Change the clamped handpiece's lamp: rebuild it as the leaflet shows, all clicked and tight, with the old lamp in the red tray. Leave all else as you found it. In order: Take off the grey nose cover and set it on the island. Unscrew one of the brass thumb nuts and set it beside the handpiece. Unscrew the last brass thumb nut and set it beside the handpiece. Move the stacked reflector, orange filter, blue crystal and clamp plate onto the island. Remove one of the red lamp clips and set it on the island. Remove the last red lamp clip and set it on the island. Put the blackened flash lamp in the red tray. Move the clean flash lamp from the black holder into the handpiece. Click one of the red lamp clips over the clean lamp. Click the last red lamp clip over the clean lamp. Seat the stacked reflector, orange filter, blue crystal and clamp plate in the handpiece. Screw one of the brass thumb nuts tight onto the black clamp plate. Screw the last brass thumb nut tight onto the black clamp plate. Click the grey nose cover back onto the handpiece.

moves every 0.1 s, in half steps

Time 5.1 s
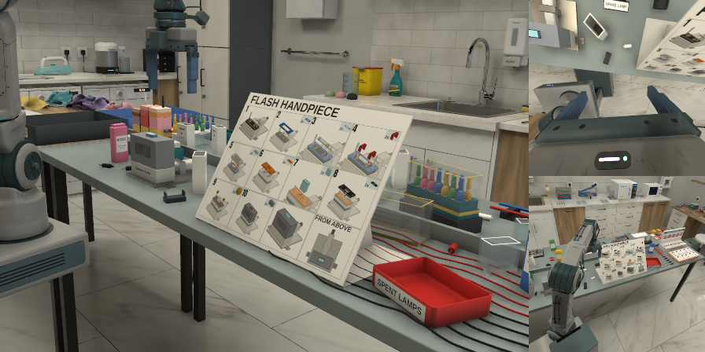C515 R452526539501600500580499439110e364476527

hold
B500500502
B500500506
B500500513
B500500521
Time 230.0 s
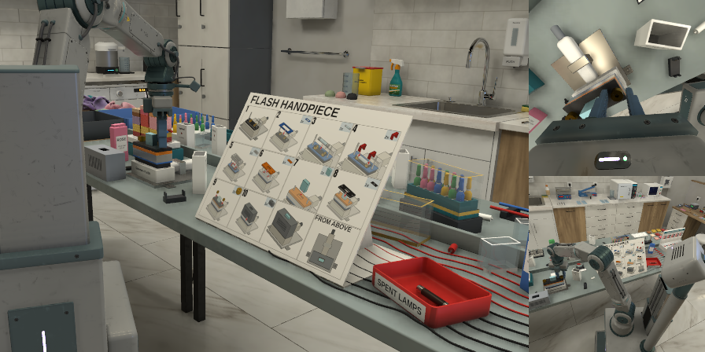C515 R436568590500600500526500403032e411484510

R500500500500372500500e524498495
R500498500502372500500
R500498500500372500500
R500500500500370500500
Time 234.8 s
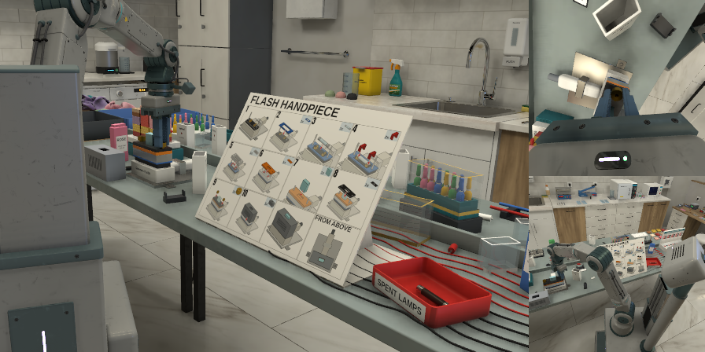C515 R436568590500600500455500411020e408484510

R502502500498596500500
R502502500498562500500
hold
hold
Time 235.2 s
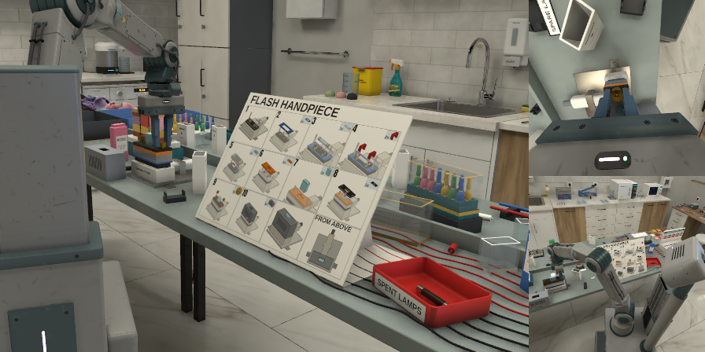C515 R436568590500600500421500439020e406484511

R500502500500520500500
R500502500500540500500
R500502500498550500500
R500502500498552500500
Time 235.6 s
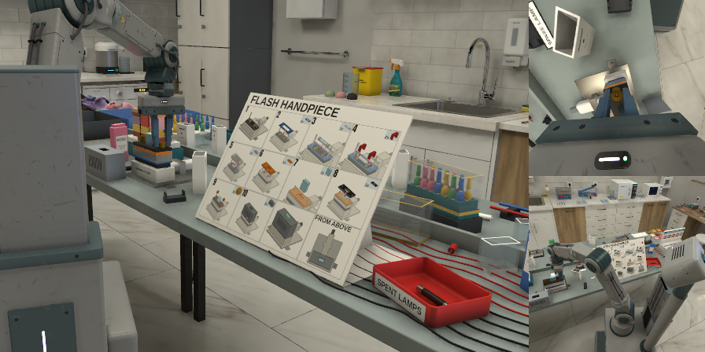C515 R436568590500600500410500457020e405484511

R500502500498552500500
R500502500500552500500
R500502500500552500500
R500502500500552500500
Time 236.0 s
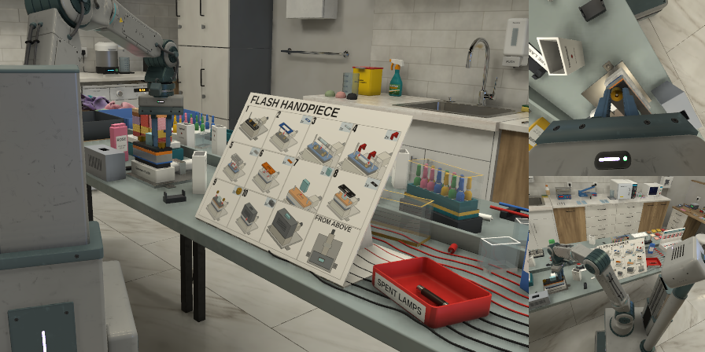C515 R436568590500600501400500491020e404485512

R500502500498552500500
R500502500498550500500
R500502500500540500500
R500500500500490500500
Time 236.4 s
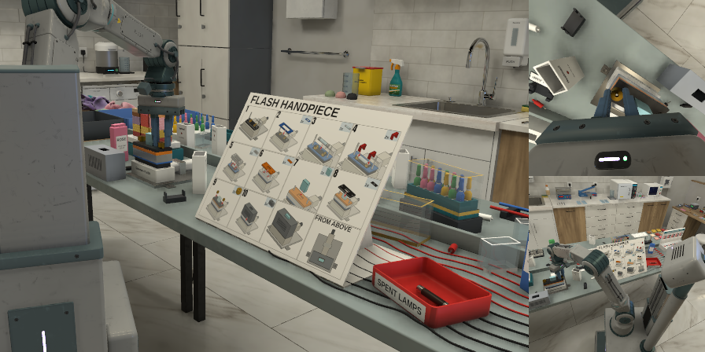C515 R436568590500600500403500522021e402485513

hold
hold
hold
hold
R500500500500496500512
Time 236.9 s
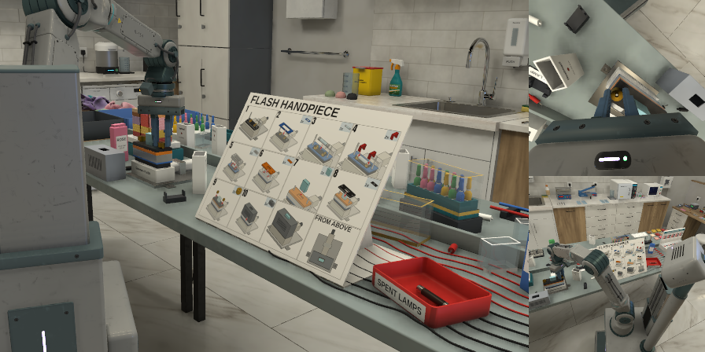C515 R436568590500600500401500513020e402485513

hold
hold
hold
R500496500500492500500
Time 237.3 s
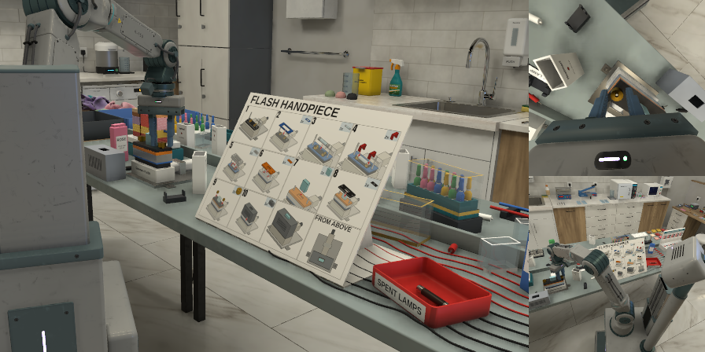C515 R436568590500600500401500512032e402485513

R500482500502464500500
R500468500502434500500
R498456500502406500500
R492452504500392500500
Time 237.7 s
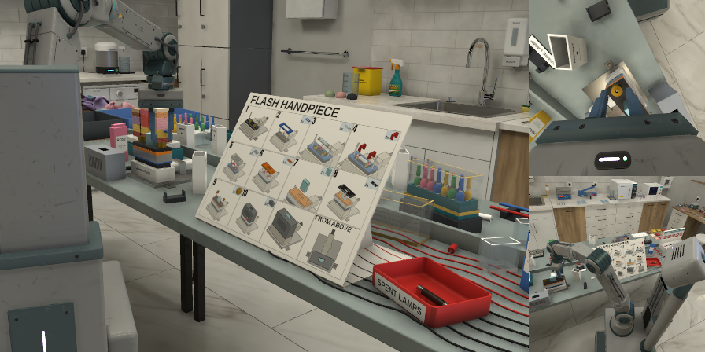C515 R436563590500600501402500481032e404484510

R480452509500386500500
R466456515500384502540
R453470521500384502540
R443484526500384500537
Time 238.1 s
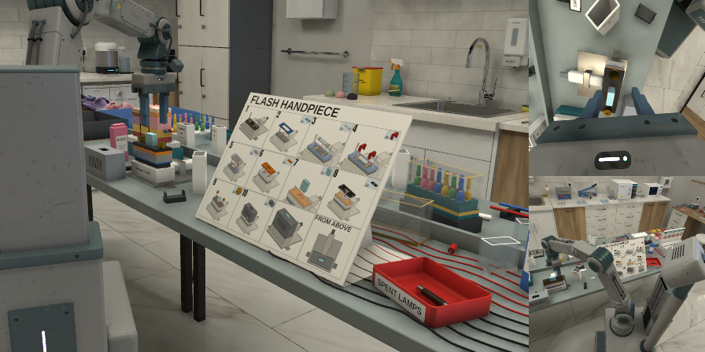C515 R430554593499600500454500411069e406483509

R437496528500386500500
R437498526500386500500
R439500528500384502500
R439500528500384502500
